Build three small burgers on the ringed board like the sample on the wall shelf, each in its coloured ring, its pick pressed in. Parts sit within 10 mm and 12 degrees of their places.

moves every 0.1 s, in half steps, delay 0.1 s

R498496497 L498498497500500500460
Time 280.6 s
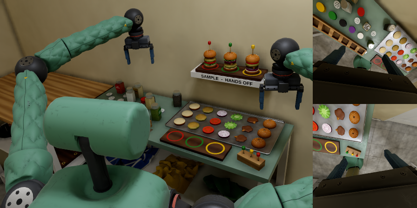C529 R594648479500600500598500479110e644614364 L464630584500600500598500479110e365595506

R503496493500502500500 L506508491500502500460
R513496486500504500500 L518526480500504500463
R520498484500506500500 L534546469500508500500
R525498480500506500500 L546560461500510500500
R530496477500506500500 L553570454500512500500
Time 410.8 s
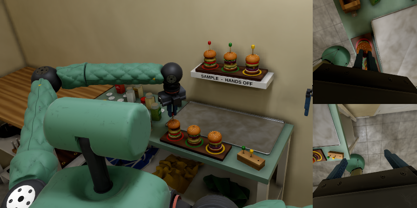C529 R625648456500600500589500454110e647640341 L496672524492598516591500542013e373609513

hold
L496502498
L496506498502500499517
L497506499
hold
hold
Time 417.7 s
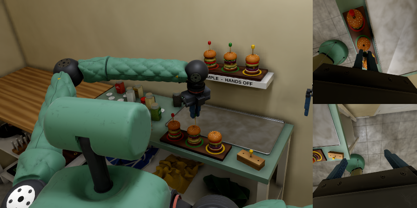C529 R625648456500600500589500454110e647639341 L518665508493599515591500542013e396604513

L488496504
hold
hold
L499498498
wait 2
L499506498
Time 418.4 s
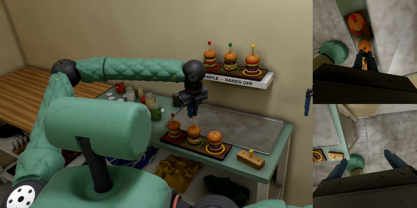C529 R625648456500600500589500454110e647639341 L517666509493599516591500542013e395604513

L500516500
L500524500
L497526499
L496524498
L496520498
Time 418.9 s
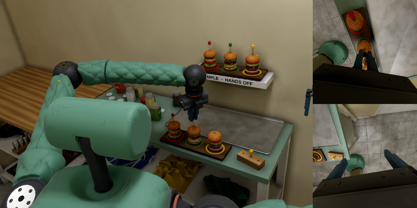C529 R625648456500600500589500454110e647639341 L517672509493599516591500542013e395607514

L499516498
L499510498
L497508499
hold
hold
L496500498
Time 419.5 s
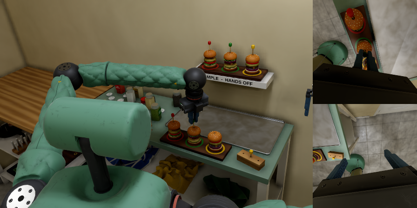C529 R625648456500600500589500454110e647639341 L517674509493599516591500542013e395608514

L496492498
L496488498
L496486498
Le511494498
L499492498
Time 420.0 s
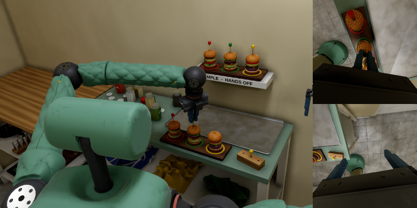C529 R625648456500600500589500454110e647639341 L517672509493599516591500542013e395607514

hold
hold
L496498498
L496500498
L496504498
L499506498500500500517
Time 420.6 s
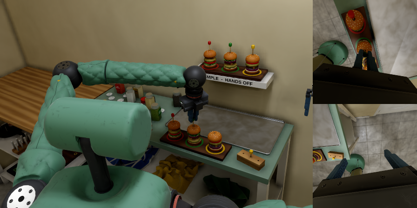C529 R625648456500600500589500454110e647639341 L517672509493599516591500542013e395607514

hold
hold
hold
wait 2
L499474496
L506452488
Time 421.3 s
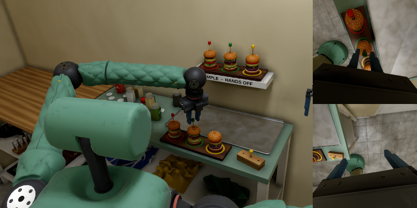C529 R625648456500600500589500454110e647639341 L517673509493599515591500542030e395606514

L527450465
L550468442500500500493
L563498430
L568522426
L566534430
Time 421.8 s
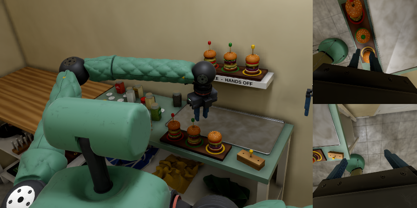C529 R625648456500600500589500454110e647639341 L530667495493598516591500542023e410603512

L570534432e597514489
L573532437e601514484
L577532442
L579532445
L579530453
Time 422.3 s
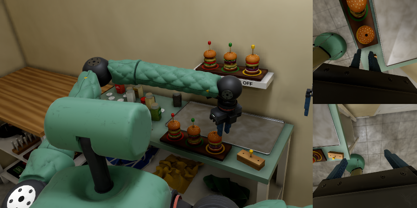C529 R625648456500600500589500454110e647639342 L548676481492599515590500543023e434606507

L573528462
L563524468
L552518476
L537512484502502499500
L525508487
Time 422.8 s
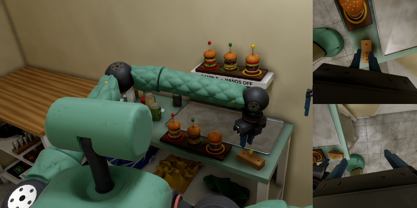C529 R625648456500600500589500454110e647639342 L566683472492599515591500542023e451611502

L516504491
L507500495
L501498497
hold
hold
L492502498
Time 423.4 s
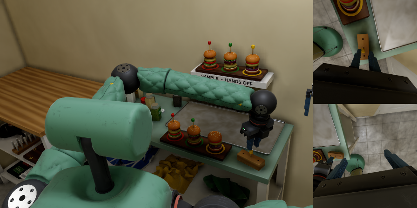C529 R625648456500600500589500454110e647639342 L569684471493598516591500542023e453611501

L487508499
L489518498
L494524499
L498524497
L499520498
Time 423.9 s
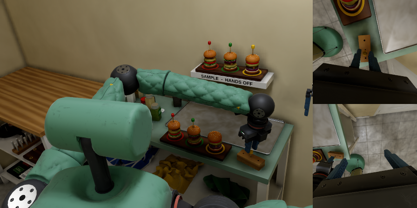C529 R625648456500600500589500454110e647639342 L568690471493598516591500542023e453614502

hold
hold
L496496498500500500477
hold
hold
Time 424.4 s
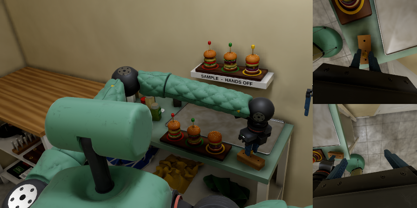C529 R625648456500600500589500454110e647639342 L568691471493598516591500542021e453615502

hold
hold
hold
L499486498
L499470498
L497454499
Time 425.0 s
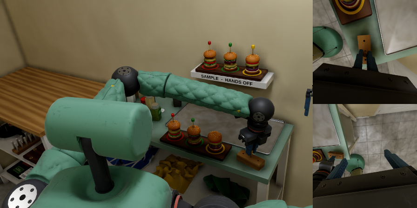C529 R625648456500600500589500454110e647639342 L568690471493598516591500542013e453613502

L493444500
L477440513
L457440530
L437444543e442478518
L427450553e432480521
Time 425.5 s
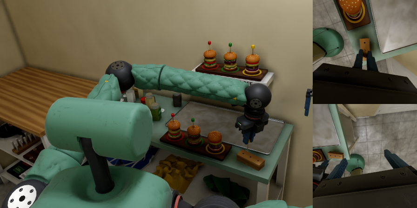C529 R625648456500600500589500454110e647639342 L562676475493598516591500542013e443606504

L424456555e429486520
L425458554e430490519
L434464545e440494515
L442468540e447496512
L451482531
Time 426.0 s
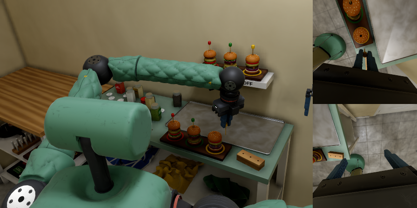C529 R625648456500600500589500454110e647639341 L544665489493598516591500542013e423601509

L462490526
L475502517
L486508507
hold
hold
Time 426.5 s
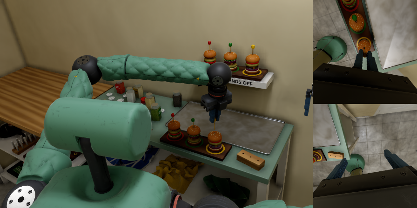C529 R625648456500600500589500454110e647639342 L537665494493598516591500542013e417602510

hold
L498506497
L498516497
L498526497
L498526497
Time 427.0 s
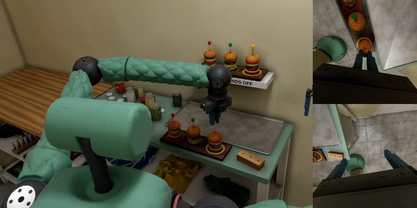C529 R625648456500600500589500454110e647639342 L537669494493598516591500542013e417604511

L499524498
L499518498
L498516497
L496512498
L496510498
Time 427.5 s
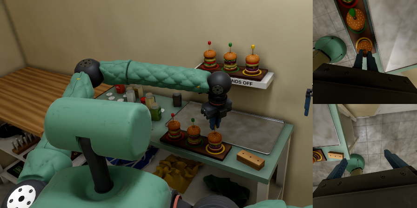C529 R625647456500600500589500454110e647639342 L537673494493598516591500542013e418606512

hold
hold
L497502499
L497494499
L496490498
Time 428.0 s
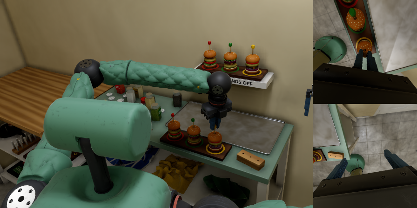C529 R625648456500600500589500454110e647639342 L537673494493598516591500542013e418606512

L496486498
hold
hold
L499496498
L499496498
hold
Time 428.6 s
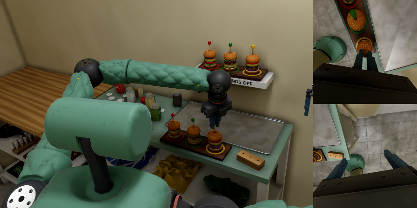C529 R625648456500600500589500454110e647639342 L537672494493598516591500542013e417606511

hold
L497502499
L497506499500500500537
L496506498
L498500497
hold
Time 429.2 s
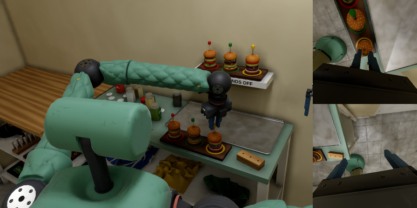C529 R625648456500600500589500454110e647639342 L537673494493598516591500542042e418606512

hold
hold
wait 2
L497470499
L495440496
L486416483e495460486
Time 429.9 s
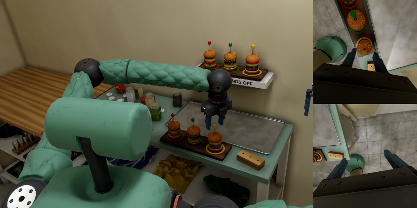C529 R625648456500600500589500454110e647639342 L537667494493598516591500542050e417604511

L474410467e490454485
L463416450e484458487
L456438440e479468490
L461460447
L471470462
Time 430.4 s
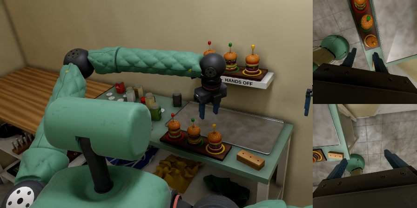C529 R625647456500600500589500454110e647639342 L528649481493598516591500542050e410592507

L485484479
hold
hold
hold
hold
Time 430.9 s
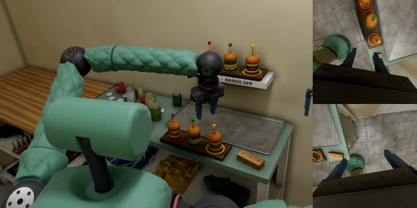C529 R625648456500600500589500454110e647639342 L527648480493598516591500542050e410591507

hold
hold
hold
hold
hold
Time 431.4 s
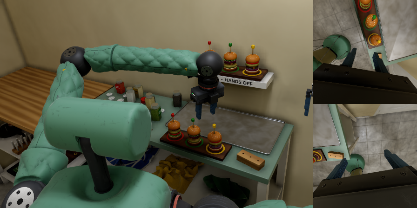C529 R625648456500600500589500454110e647639342 L527648480493598516591500542050e410591507

hold
hold
hold
hold
hold
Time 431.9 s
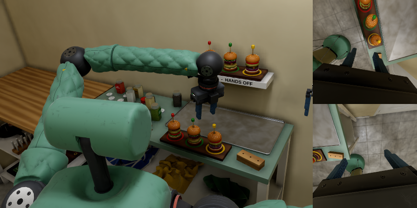C529 R625648456500600500589500454110e647639342 L527648480493598516591500542050e410591507

done
